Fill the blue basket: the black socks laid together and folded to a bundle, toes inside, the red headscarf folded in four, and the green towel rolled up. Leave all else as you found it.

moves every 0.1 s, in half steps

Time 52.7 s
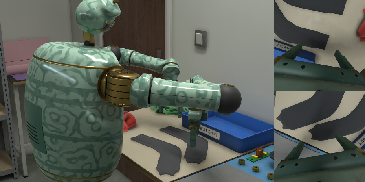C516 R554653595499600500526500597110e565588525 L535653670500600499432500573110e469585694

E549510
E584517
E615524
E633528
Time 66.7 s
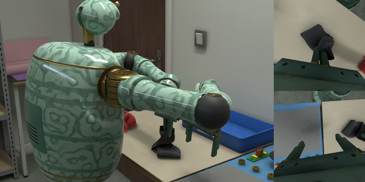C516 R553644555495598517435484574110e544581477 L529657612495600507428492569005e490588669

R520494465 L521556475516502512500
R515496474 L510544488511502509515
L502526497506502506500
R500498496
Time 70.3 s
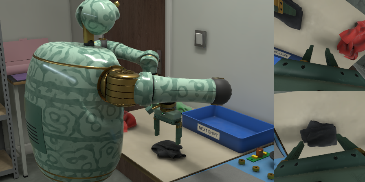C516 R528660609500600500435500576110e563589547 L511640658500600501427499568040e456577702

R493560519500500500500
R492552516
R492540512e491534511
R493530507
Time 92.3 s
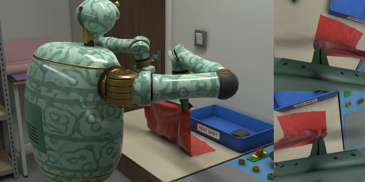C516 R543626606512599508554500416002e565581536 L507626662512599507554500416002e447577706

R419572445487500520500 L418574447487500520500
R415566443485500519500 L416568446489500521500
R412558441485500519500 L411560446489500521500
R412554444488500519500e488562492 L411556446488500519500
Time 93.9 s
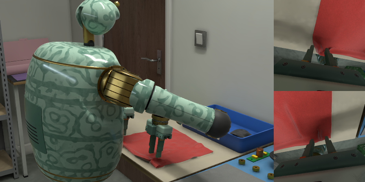C516 R514664587486599491554500416036e559610530 L477664643486599491554500416036e441601705

R526428507506500490500 L516428520506500490500
R549422520508500488500 L539420535508500488500
R572438539508500488500 L566436549508500488500
R586464551506500487500 L584462558508500488500
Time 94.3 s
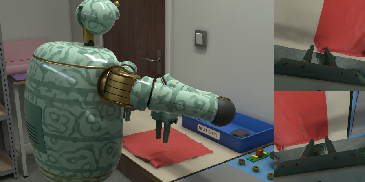C516 R523649591493600497554501416036e563599531 L485649650494600496554499416036e441592707

R594488558506500487500 L593486562509500489500
R595502559509500487500 L596500562509500487500
R586510555509500487500 L588510556509500487500
R574514547508500488500 L576514549508500488500
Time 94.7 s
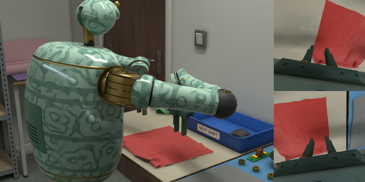C516 R542648603502600501554500416036e564595534 L504648662502600501554500416036e446589706

R559512538506500490500 L559514538506500490500
R542512527 L544512528505500492500
R522506514503500495500 L524506515
hold
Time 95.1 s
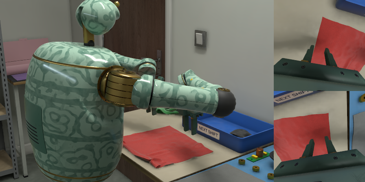C516 R552650609507600504554500416036e564595536 L513651669507600504554500416036e449590705

R500500500
hold
hold
hold
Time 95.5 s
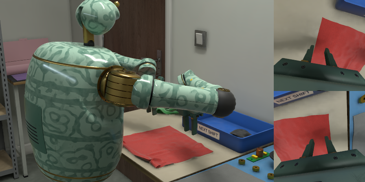C516 R552651609507600505554500416036e564595536 L513651669507600505554500416036e449590705

R509508501500502500500 L512508503501500498500
R521518504499504502500 L528516508502502497500
R533528507499506502500 L542526515503504495500
R541534510500506500500 L552532519504506493500
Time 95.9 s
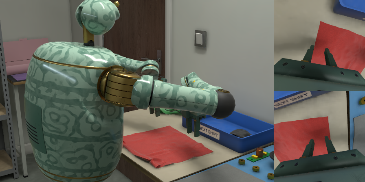C516 R556654610507600504552500415036e563597537 L518654671509599506553500415036e451592703

R544538509500506500500 L556536520504506493500
R544540509502506501500 L556536520504506491500
R542542508502506501500 L554538520504506491500
R536546507500506500500 L549542520505506492500
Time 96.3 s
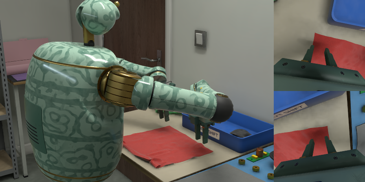C516 R565662612506600504549501413036e562601538 L530662675514599508549500413036e457596700

R524546503500506500500 L536546514504506493500
R512544503 L522548507
R504534500 L511540502500502496500
R500526500 L504530500
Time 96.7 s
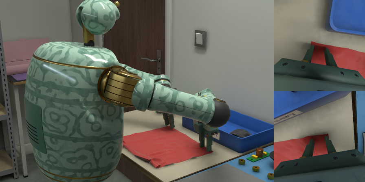C516 R569671612506600503546501411036e561605540 L535671677517598509546500411036e460602697

R498514499 L500516500501500498500
R498508499500500500496 L498506499500500500497
L500504500500500500505
R498510499500500500490 L498504499500498500490
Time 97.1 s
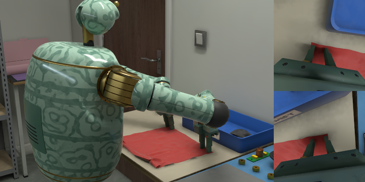C516 R569672612506600503546500411033e560606540 L536673677518598510546500411031e460602696

hold
R497510501502498501490 L498506499499498502490
L500506500499498502490
R497510501502498501492 L500506500500498500494
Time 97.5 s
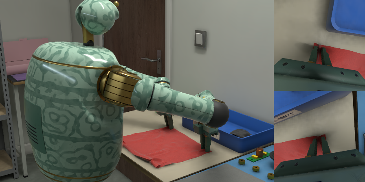C516 R569672612506600503547500412016e560606540 L535673677518598510547500412014e460603696

hold
R498512499499498502500 L499508502499498502495
R499512497499498502495 L499508502499498502500
hold
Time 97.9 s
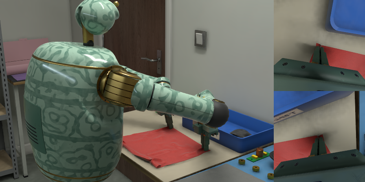C516 R569672613506600504548501412002e560606540 L536673676518598510548500412002e460603696

hold
R504484500500500496500 L495480508501498498500
R507450507503498492500 L495446511503496495500
R511406516506498487500 L497404515507496493500
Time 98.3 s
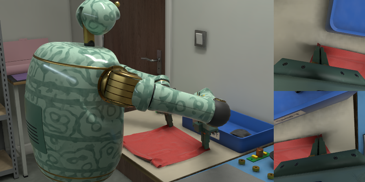C516 R569668614508600506549501413002e561604540 L536668677520597510549499413002e459601698

R513380518507498485500 L495378516508496491500
R514368519508498484500 L496368517508496491500
R515366521508498484500 L498368518508496491500
R515366521508498484500e507434507 L501368517508496491500
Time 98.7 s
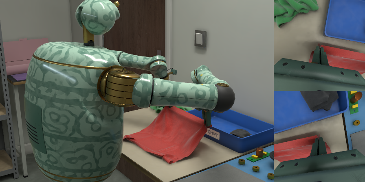C516 R572643619519597512551501414002e564590540 L536643680527595516551500414002e456587702

R514366519508498484500 L504366517509496489500
R515366517508498484500 L504366517509498489500
R517366518509498482500 L505366515506498490500
R517366518509498482500 L507366514506496490500
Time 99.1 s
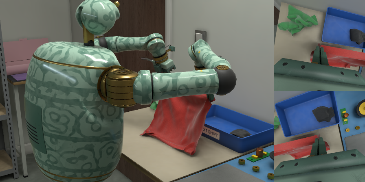C516 R575616623530594519552501415002e564576542 L537616683534592521552500414002e454573703

R516368515508498484500 L510368514506496490500
R516378512509498487500 L511380512508496491500
R515394510509498487500 L510396511507498493500
R512418508506498490500 L508420510504498493500
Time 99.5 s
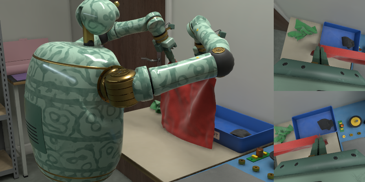C516 R578591626538589525554501416002e562562543 L540591685540588525554500416002e454561701

R508442503503500492500 L504444505503498495500
R493484493498500499500 L489486495500498500500
R474526481496500507500 L472526484497498508500
R454562468492500512500 L453562473493500515500
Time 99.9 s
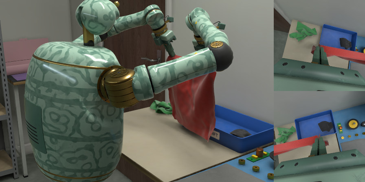C516 R576587625539588526554501416002e562560543 L538587684540588526555500416002e453558700

R442578461489500517500 L440580464489500517500
R434584455485500519500 L432588459488500519500
R429584455485500519500 L428588456487500520500
R429584452485500519500 L428586456487500520500
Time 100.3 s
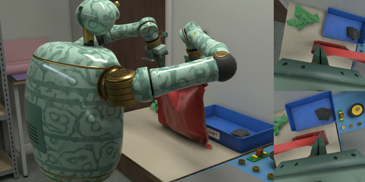C516 R564603617528594519554500416002e564567539 L525604676529594518554500416002e450565704

R429584452487500520500e508554484 L427584455489498521500
R429582452487500520500e506556487 L425582454489500521500
R425580450487502520500 L423582453487500520500
R424574449487502520500 L421578452487500520500
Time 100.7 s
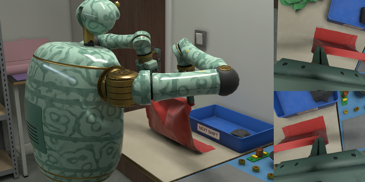C516 R550620608515598511554501416002e565578535 L511620667516598510554500416002e446574706

R420572447485500519500 L420576451487500520500
R419568445485500519500 L418570450487500520500
R419564445487500520500 L416566449487500520500
R422552448488500519500 L420554451490500520500
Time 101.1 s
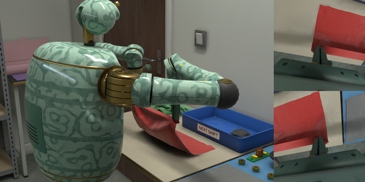C516 R533634598502600502554501416002e565588533 L495635656503600501554499416002e443583707

R429542452489500514500 L428544454491500518500
R442528461491500511500 L438530463491500513500
R459518471 L457520475
R496510495506500490500 L494512498506500490500
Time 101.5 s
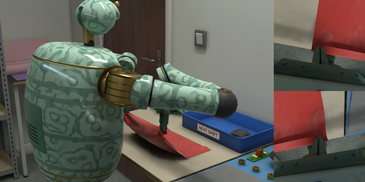C516 R522641590494600497554501416002e564595532 L484642649495600496554499416002e441588707

R531508518518500471500 L530506519519500474500
R552504531523500460500 L551504532525500464500
R552504531523500460500 L551502532525500461500
R532500521516500475500 L531500522516500475500
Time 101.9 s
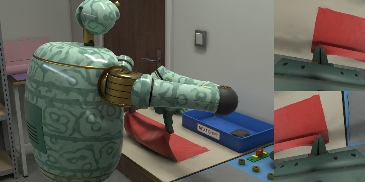C516 R530642595517598511554500416002e564592532 L492643654517598511554500416002e442587707

R513500506 L509500508506500490500
hold
R499500497 L498500499
hold
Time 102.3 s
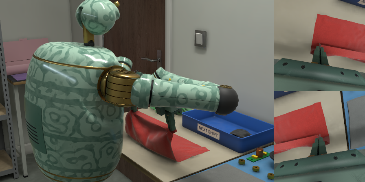C516 R532642597521597514554501416002e564591532 L494643655522597514554500416002e441587707

hold
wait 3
R516508508497500501500 L512508510499498502500
R535518520496500502500 L530518519498498503500
R554530530496498507500 L550530530496498507500
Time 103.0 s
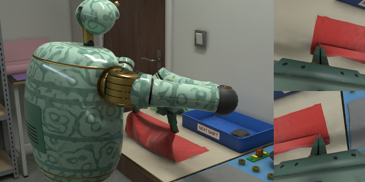C516 R535644599520597513554500416002e564592532 L497644657520597513555500416002e442588707

R564540537495498508500 L560540536495498508500
R568548539495498508500 L562548537495496508500
R565554539496498507500 L557556537495496508500
R559562538496496507500 L554562535496498507500
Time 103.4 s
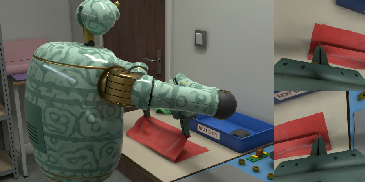C516 R549653607514599509556500417002e564596534 L509654665514599510557500418002e446593705

R552568533495498508500 L549566531496498507500
R544566528496498507500 L538566527496498507500
R534562522497498505500 L529560521496498507500
R522552514498498503500 L520548513497498505500
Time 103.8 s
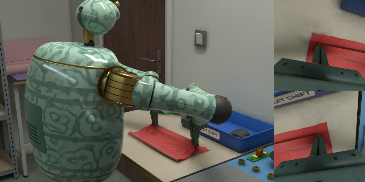C516 R558666613508599506557500418002e562603539 L518667671508599506558500418002e451599702

R513540509498498503500 L512536508
R507522504 L505522503
R502508501500500500510 L501508503500500500510
R503500495 L495500504
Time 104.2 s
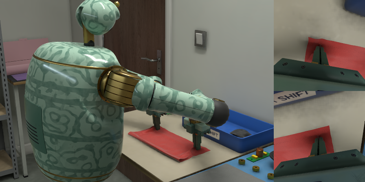C516 R560672615507600505558500418010e560605541 L520672672507600505558500419002e453602700

R505500489500500500514 L492500509500500500522
R506500487 L491502511
R508500488500500500512 L491502511500500500512
R509500487 L491500511
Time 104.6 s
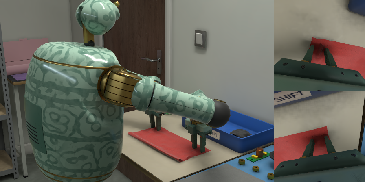C516 R562672613507600505558500418036e561605539 L518673674507600505558500419036e451602701

R508498488 L491498511
R504486491 L495488508
R500470493 L497474505500504500500
R491454492501500498500 L500458500500532500500
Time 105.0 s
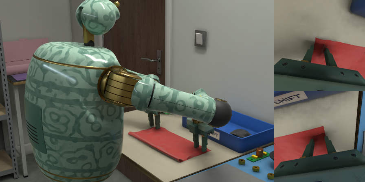C516 R563669611507600505558500418036e561603537 L517670676507600505557500418036e449600703

R482444491502500497503 L501450498501562503503
R470444491503500495500 L505446496501586506500
R460450491503500495500 L511446490503598507500
R450458492503500495500 L518452483503602507500
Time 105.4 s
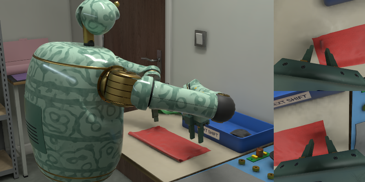C516 R557658609510599507558500418039e563598534 L518660675506600502505502400039e451591704

R445466493502500497500 L524458477501604506500
R440474497502500497500 L531468470501604506500
R437480502502500497503 L534476465501604506503
R434486507503500495500 L535486461497602505500
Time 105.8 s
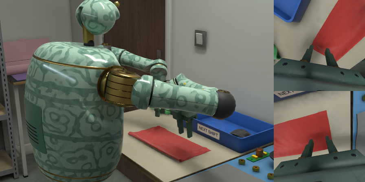C516 R545653608513599509558500418042e563596536 L524653669502600500436501423042e460583700

R434490510503500495500 L536492459488602504500
R435494516503500495500 L536498459479602503500
R437498521502500497500e493498552 L536500459475602503500
R438504527504500498500e491490558 L534506458472604503500
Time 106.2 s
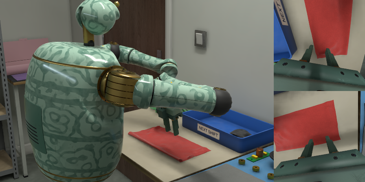C516 R532652611517598512558500418042e562596545 L532652661495599488401493486042e470582694

R440506530505498496503e488480563 L533508457472604503503
R442508534503500495500e483476570 L532508454472602503500
R447508538503500495500e479480570 L531508456473600504500
R455510537e477486561 L528512461476590504500
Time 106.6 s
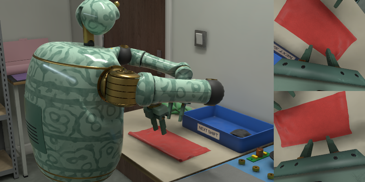C516 R520653618520597514558500418045e559592559 L539654652478595477418494557045e483584680

R461510535504500498500e478488553 L524510466480572501500
R470506528e481492540 L518506471488542500500
R479504522 L513504480496516500500
R490502512 L506502490
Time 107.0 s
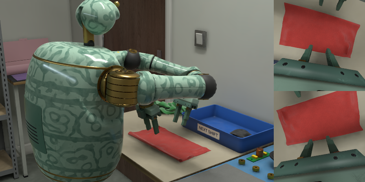C516 R514655625522596515558500418045e555591568 L543655646469592477442500581045e491586667

L502502497
hold
hold
R502512497 L501512503501500498500
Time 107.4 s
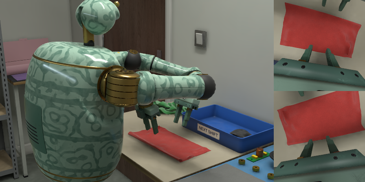C516 R514655625521596516558501418045e554591569 L544656646469592477442500581045e491586667

R504526493501500498500e501504498 L502526504504500498500
R506540490502500497500e500500500 L502542504504500498500
R505548489503498495500e498500503 L502550504503500495500
R504554491503498495500e493508507 L500554504503500495500
